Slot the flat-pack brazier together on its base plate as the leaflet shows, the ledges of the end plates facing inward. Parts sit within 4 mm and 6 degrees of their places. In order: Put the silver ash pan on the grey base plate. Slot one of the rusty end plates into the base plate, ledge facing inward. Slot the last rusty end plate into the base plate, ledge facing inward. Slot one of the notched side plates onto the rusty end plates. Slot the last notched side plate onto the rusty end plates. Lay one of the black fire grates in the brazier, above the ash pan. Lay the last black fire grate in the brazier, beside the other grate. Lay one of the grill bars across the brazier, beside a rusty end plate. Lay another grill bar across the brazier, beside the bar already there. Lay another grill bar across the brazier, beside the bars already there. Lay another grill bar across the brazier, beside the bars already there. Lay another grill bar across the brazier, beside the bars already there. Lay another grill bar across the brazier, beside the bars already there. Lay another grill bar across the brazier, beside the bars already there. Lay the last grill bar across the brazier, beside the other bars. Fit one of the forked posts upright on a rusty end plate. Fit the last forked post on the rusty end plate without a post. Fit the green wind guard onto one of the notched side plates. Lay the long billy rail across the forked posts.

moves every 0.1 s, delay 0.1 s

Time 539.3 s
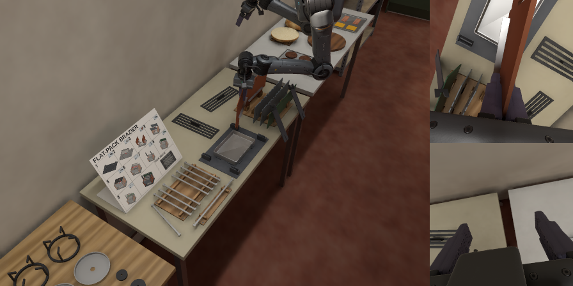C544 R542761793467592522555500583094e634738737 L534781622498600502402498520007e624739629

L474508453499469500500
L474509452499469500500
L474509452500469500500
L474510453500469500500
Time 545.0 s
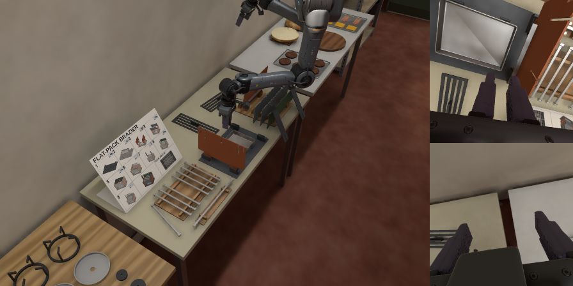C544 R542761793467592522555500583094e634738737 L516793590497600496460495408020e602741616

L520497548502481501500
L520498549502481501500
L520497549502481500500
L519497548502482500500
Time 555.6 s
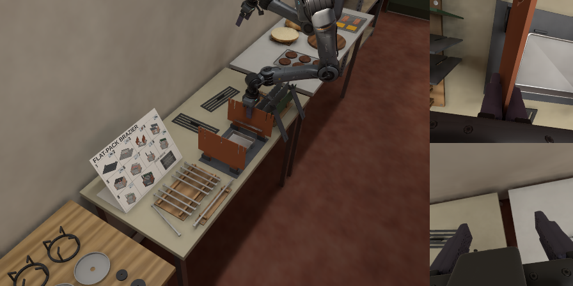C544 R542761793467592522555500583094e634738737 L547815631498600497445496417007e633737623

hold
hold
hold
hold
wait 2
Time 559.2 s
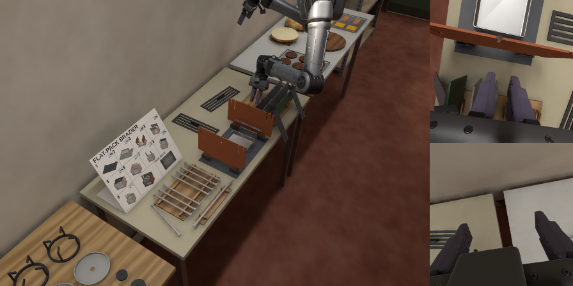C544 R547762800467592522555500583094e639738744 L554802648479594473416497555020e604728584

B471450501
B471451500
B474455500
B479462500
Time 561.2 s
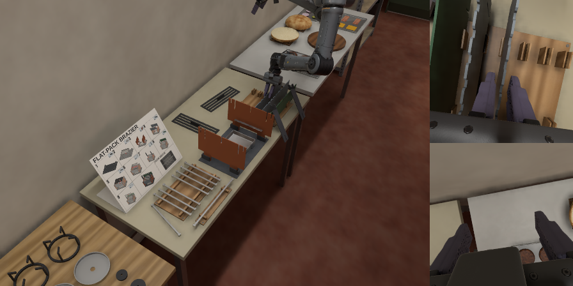C544 R569761834467592522555500583094e661738777 L576822683479594473416497555020e622731624

L500512500
hold
hold
hold
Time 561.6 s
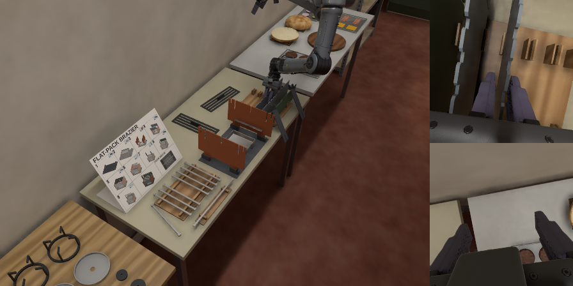C544 R569761834467592522555500583094e661738777 L576828683479594473416497555020e621732627

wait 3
L499500499
hold
L500500500
hold
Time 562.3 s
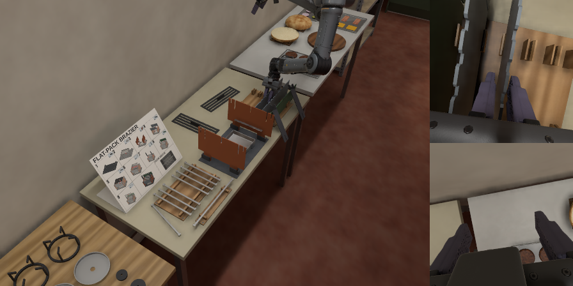C544 R569761834467592522555500583094e661738777 L576828683479594473416497555020e621732627

hold
L500500500500501500480
hold
hold
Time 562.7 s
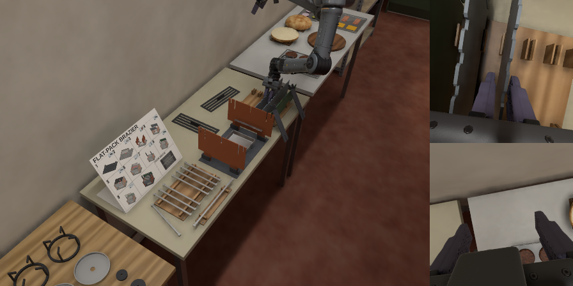C544 R569761834467592522555500583094e661738777 L576828683479594473417497555020e621732627

hold
hold
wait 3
L500487500
L500473500
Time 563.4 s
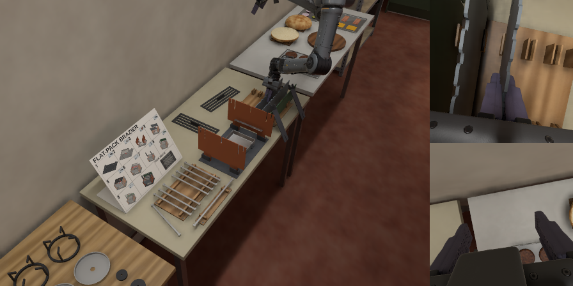C544 R569761834467592522555500583094e661738777 L576828683479594473417497555007e621732627

L498458499
L498446499
L497443497
L494446494
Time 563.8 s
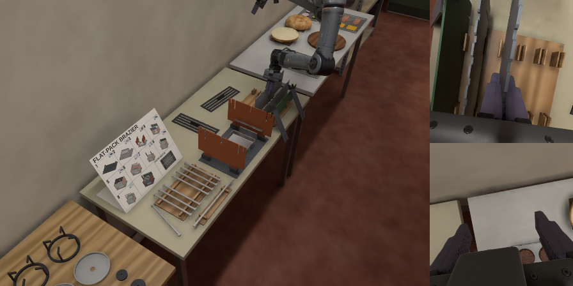C544 R569761834467592522555500583094e660738777 L576812682479594473417497556007e624729620

L490448491500499500500
L487449488e517499497
L483452483e515500499
L478456478500500500500e515502504
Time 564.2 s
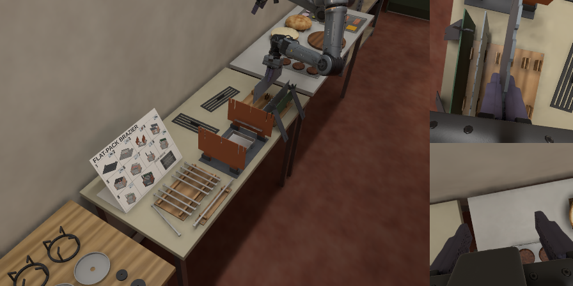C544 R569761834467592522555500583094e660738777 L572789678479594473417497555007e632728617

L473463473e513504509
L469470470e509506512
L466477467500499500500
L463484464
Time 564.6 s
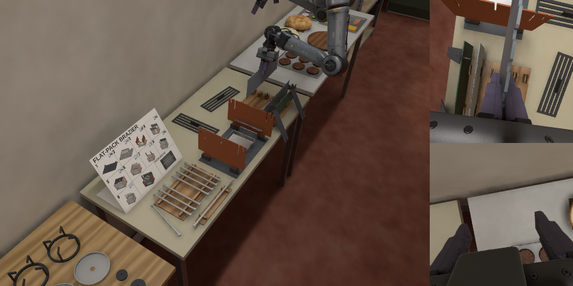C544 R569761834467592522555500583094e660738777 L561773667479594473417498556007e638729620

L462491463
L461496463499500500500
L461500463
L461502463
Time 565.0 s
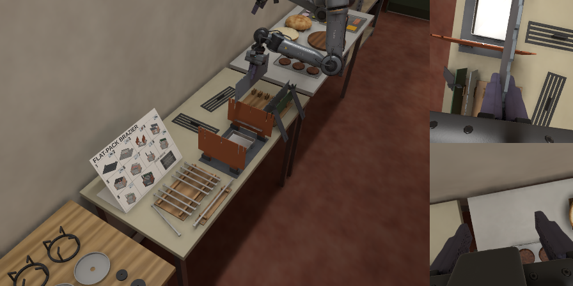C544 R569761834467592522555500583094e661738777 L544769650480594472417499556007e637734630

L461503463500499500500
L461504463
L461504463
L461504463500500500500
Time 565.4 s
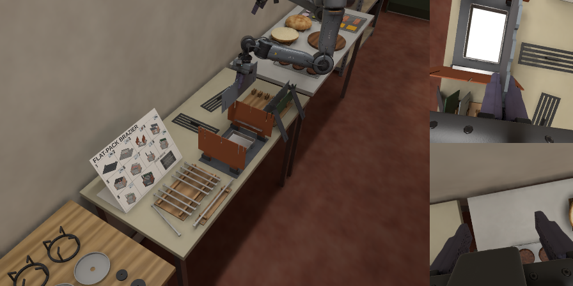C544 R569761834467592522555500583094e661738777 L528772633481594472417500555007e626737637

L461504464
L462505465
L468506471
L476506479
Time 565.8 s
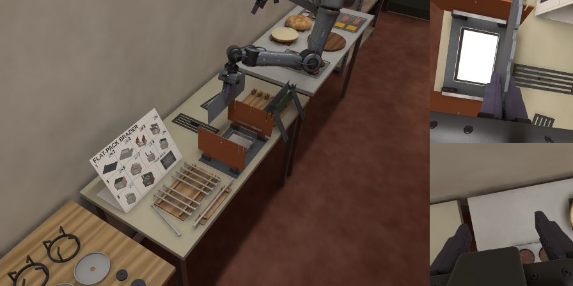C544 R569761834467592522555500583094e661738777 L512775617481594472417500555007e611734639

L486503489
hold
hold
hold
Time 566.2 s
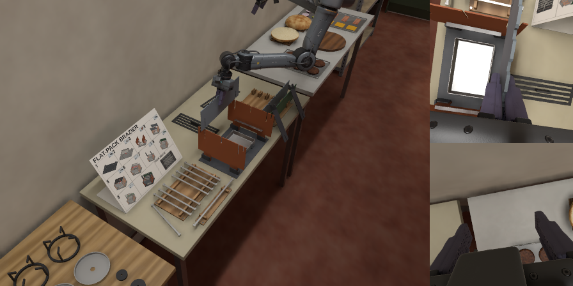C544 R569761834467592522555500583094e661738777 L505778611481594472417500555007e605732638

hold
hold
L498496500
L498496499
hold
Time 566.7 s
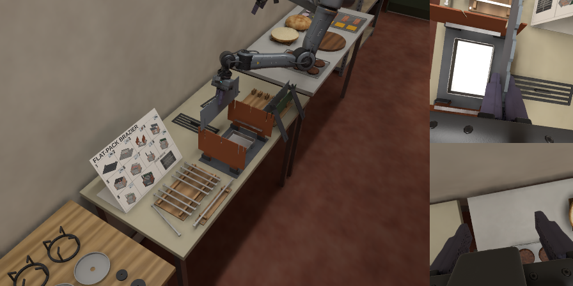C544 R569761834467592522555500583094e661738777 L505778611481594472417500555007e605732638

L499497500
hold
hold
L500501500
L500505500
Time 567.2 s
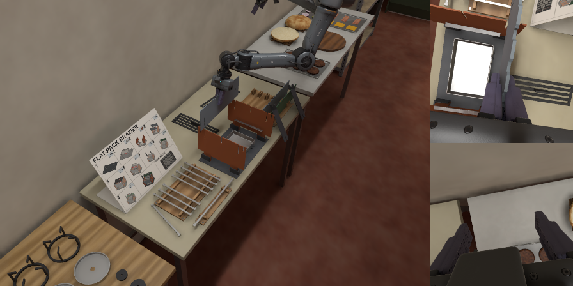C544 R569761834467592522555500583094e661738777 L505778611481594472417500555007e605732638

L500508501
L500508500
L500509500
L500511500
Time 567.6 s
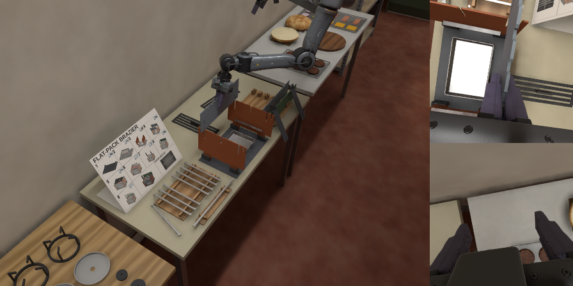C544 R569761834467592522555500583094e661738777 L505782611481594472417500555007e605732638

L499518500
L500524500e497500504
L500521500e497501505
L499515501
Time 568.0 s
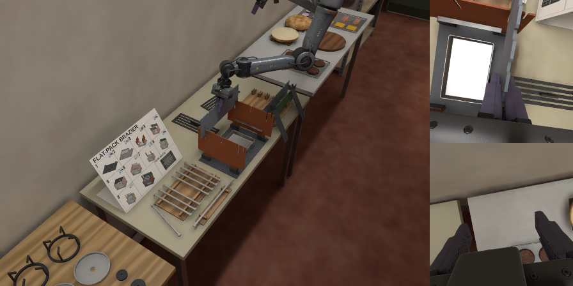C544 R569761834467592522555500583094e661738777 L505792611481594471417500555007e605732639

L499511500
L499509499
L499512498
L498515497
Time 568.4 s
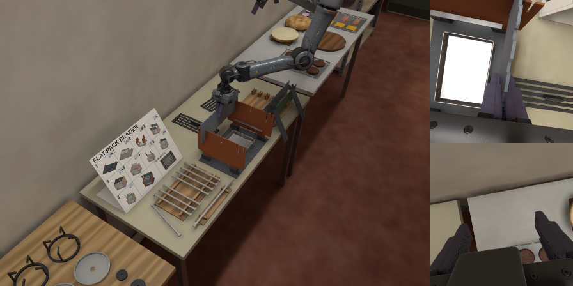C544 R569761834467592522555500583094e661738777 L505799611481594472417500555007e604732639

L498516497
L498516497
L498516499
L499514500
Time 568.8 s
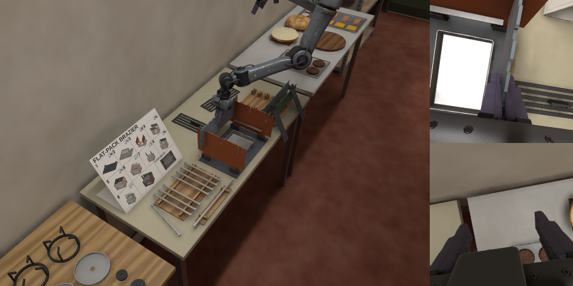C544 R569761834467592522555500583094e661738777 L504807610481594472417500555007e601731640

L500506500
L500499500
hold
hold
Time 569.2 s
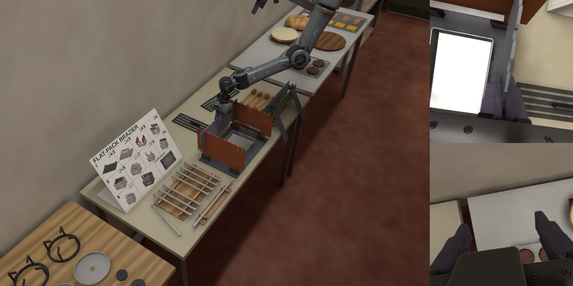C544 R569761834467592522555500583094e661738777 L504812610481594472417500555007e599730640

hold
hold
L499500499500500500513
hold
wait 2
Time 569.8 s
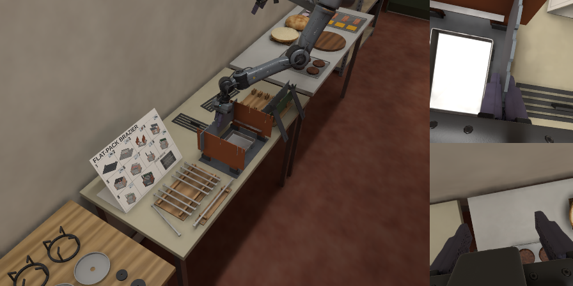C544 R569761834467592522555500583094e661738777 L504812610481594472417500555007e599730640

hold
L501501501
hold
hold
